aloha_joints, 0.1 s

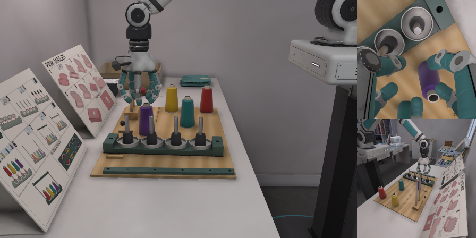R joints -4 46 86 0 48 95, 671 43 164, 1 0 -100, -2 -100 0, 55, tips 0 -35 147, 34 -11 147, 21 29 147, -21 29 147, -33 -11 147. Torso joints 729. Base. Camera 562 1058 471, -1 -94 -35, -100 1 1
[-0.067, 0.795, 1.499, 0.002, 0.837, 1.653, 0.35, 0.000, -0.035, 0.147, 0.034, -0.011, 0.147, 0.021, 0.029, 0.147, -0.021, 0.029, 0.147, -0.033, -0.011, 0.147, 0.729, 0.000, 0.000, 0.000]

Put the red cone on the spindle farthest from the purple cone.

[0.005, 0.708, 1.642, 0.001, 0.786, 1.583, 0.35, 0.000, -0.035, 0.147, 0.034, -0.011, 0.147, 0.021, 0.029, 0.147, -0.021, 0.029, 0.146, -0.033, -0.011, 0.147, 0.729, 0.000, 0.000, 0.000]
